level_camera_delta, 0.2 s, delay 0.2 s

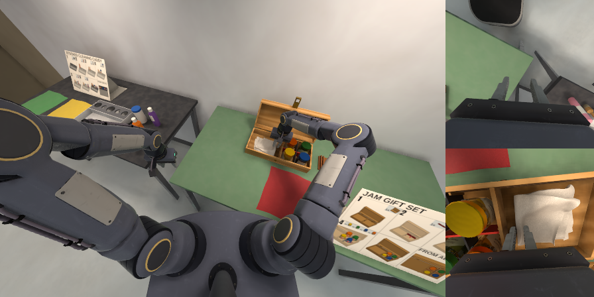R 329 739 540, 0 100 0, -92 0 38, 16. L -245 596 325, 0 99 12, -100 0 0, 45. Base. Head 0 55. Camera 788, 0 82 57, 100 0 0

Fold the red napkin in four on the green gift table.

R493436493501495500529 L500500500500500500500 B500500500
